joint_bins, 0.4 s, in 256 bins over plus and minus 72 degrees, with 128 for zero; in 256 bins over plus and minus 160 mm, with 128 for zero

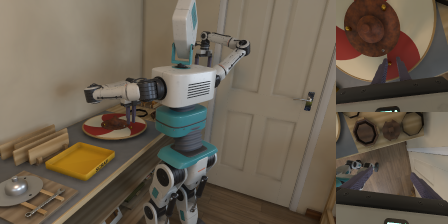R joints 16 126 -3 99 127 -98 6, 316 -478 359, 0 0 -100, 0 -100 0, 128. L joints 76 29 -84 107 -102 93 80, 407 88 69, 0 0 -100, 5 -100 0, 30. Torso joints 382. Base. Camera -810 904 684, 68 -64 -35, -67 -74 5

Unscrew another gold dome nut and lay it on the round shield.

128 128 128 128 128 128 128 255 134 116 125 104 132 124 36 59 128 128 128 128
